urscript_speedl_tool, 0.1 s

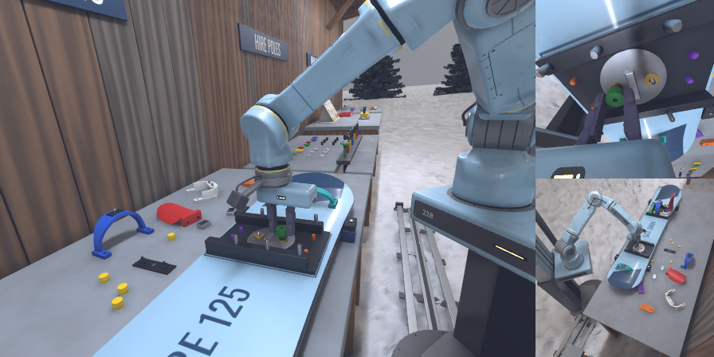R -1 242 466, -1 100 0, -89 0 46, 24. Base. Camera 325, -2 30 95, 100 7 0

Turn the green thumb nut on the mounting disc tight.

speedl(in_tool([-0.026, -0.003, 0.000, 0.00, -0.02, 2.06]), a=5)
rq_move(200)
set_base([0.000, 0.000, 0.00])
